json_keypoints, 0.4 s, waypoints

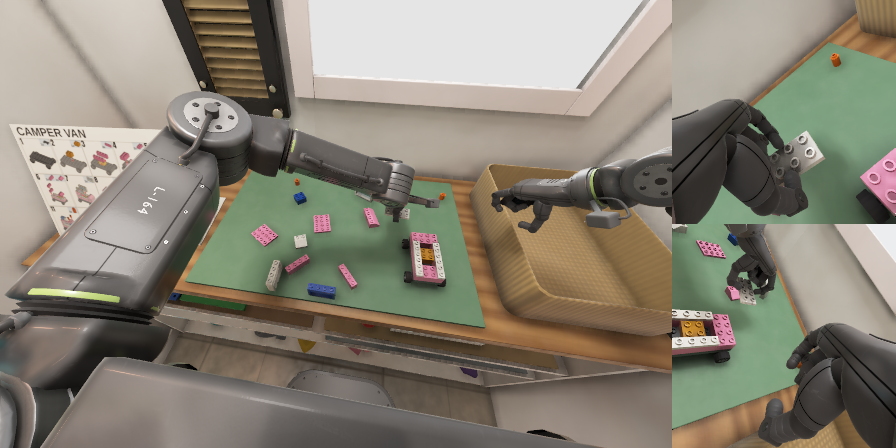R 474 -298 182, 0 0 -100, 76 65 0, 22, tips 14 15 91, 13 64 92, 5 37 62, -9 34 55, -18 33 50. L 546 -93 89, -1 -14 -99, -99 10 -1, 17, tips 14 -19 91, 14 -58 92, 5 -38 53, -8 -34 48, -18 -35 43. Base. Head 8 51. Camera 129 9 538, 62 9 -78, 15 -99 0
{"right": {"points": [473.5, -297.2, 302.3, 457.4, -311.3, 182.3, 489.7, -283.7, 182.3], "thumb": [13.6, 15.2, 90.6], "index": [13.4, 63.6, 91.6], "middle": [5.3, 37.0, 62.3], "ring": [-8.5, 34.0, 55.3], "little": [-18.2, 32.8, 49.8]}, "left": {"points": [547.4, -76.7, 207.7, 528.1, -91.1, 88.7, 564.6, -94.8, 88.9], "thumb": [14.1, -18.6, 91.1], "index": [14.1, -57.9, 91.6], "middle": [5.4, -37.9, 52.8], "ring": [-8.5, -34.5, 47.5], "little": [-18.0, -34.5, 43.0]}, "base": [0.0, 0.0, 0.000], "head": [0.148, 0.895]}

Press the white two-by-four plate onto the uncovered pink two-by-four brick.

{"right": {"points": [473.2, -297.1, 302.0, 457.1, -311.2, 182.1, 489.6, -283.5, 182.0], "thumb": [12.8, 15.0, 90.7], "index": [13.3, 63.7, 91.5], "middle": [5.4, 37.1, 62.4], "ring": [-8.6, 34.0, 55.4], "little": [-18.0, 32.8, 49.9]}, "left": {"points": [502.8, -145.2, 199.4, 492.7, -161.5, 80.5, 514.0, -161.5, 80.6], "thumb": [14.0, -24.8, 88.6], "index": [15.2, -50.5, 88.6], "middle": [5.4, -37.4, 53.4], "ring": [-8.5, -35.1, 47.6], "little": [-17.6, -34.5, 42.8]}, "base": [0.3, -0.5, 0.000], "head": [0.146, 0.895]}
